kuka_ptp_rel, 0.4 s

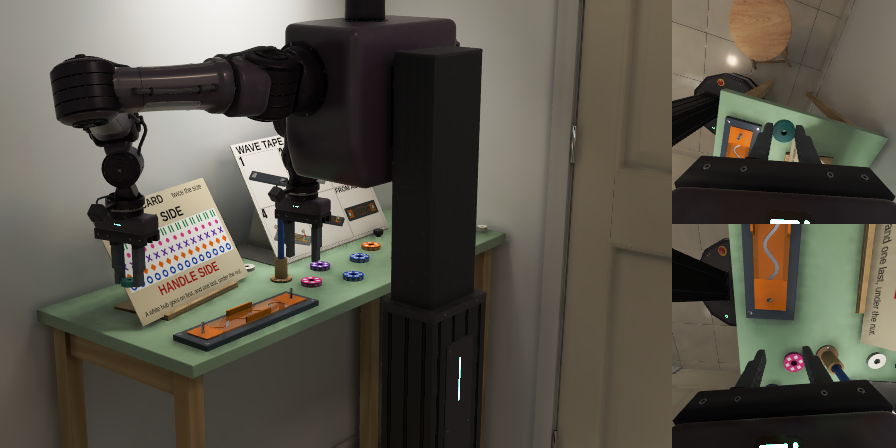R joints 97 27 -127 125 -58 -13 81, 307 -104 89, 0 0 -100, 98 19 0, 52. L joints 105 77 -125 125 -71 -9 60, 342 318 132, 0 0 -100, 97 25 0, 31. Torso joints 800. Base. Camera -1130 1413 732, 64 -72 -27, -75 -66 0

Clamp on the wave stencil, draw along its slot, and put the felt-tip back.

R: PTP_REL {A1 -1.50, A2 28.98, A3 2.63, A4 1.60, A5 -5.35, A6 -1.53, A7 -30.45}
R: GRIP(44.8)
L: PTP_REL {A1 -1.67, A2 -2.92, A3 -1.60, A4 5.30, A5 2.12, A6 -3.68, A7 -12.85}
L: GRIP(25.3)
